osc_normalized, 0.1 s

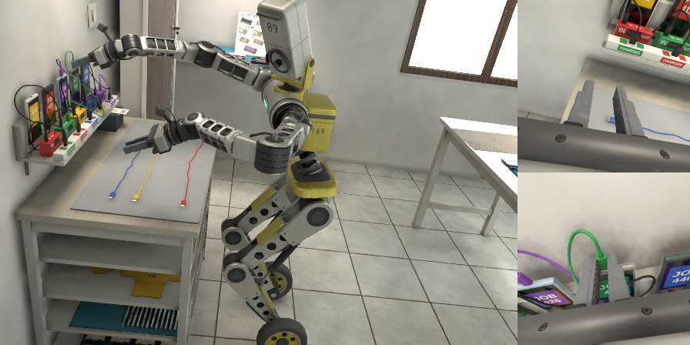R 773 -140 334, 91 -8 -41, -9 -100 0, 11. L 534 272 217, 91 -4 -42, -4 -100 0, 26. Base. Camera 355 1512 792, -15 -88 -45, -99 10 13

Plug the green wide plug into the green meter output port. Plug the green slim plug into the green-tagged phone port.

[0.000, -0.002, -0.028, -0.001, 0.013, 0.002, 0.99, 0.000, 0.000, 0.000, 0.000, 0.000, 0.000, 0.53, 0.000, 0.000, 0.000]
